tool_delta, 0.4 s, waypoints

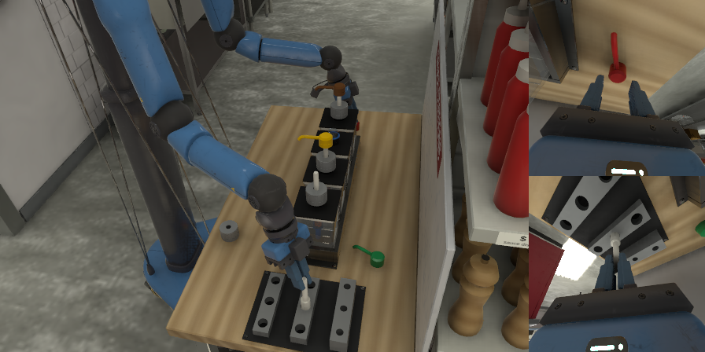R -2 805 590, 24 94 -25, 72 1 70, 11. L 212 865 1290, 34 94 -7, 18 0 98, 46. Base. Camera 920, -7 65 76, 99 10 0

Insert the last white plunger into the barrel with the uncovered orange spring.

R488511454499500497489 L500500500 B500500500
